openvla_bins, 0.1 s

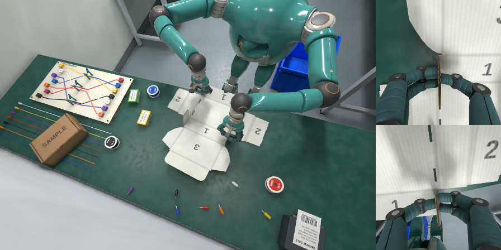R 75 -180 916, 16 30 94, -85 -43 28, 0, tips 0 -9 129, 12 6 129, -12 7 132. L 190 59 808, 0 59 81, -85 -43 32, 0, tips 0 9 129, 12 -7 131, -12 -6 130. Base. Camera 824, -12 -39 -91

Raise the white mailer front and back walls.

126 133 129 140 134 125 0 128 128 128 128 128 128 128 128 128 130 125 128 110 118 134 0 128 128 128 128 128 127 128 128 128 128 128 128
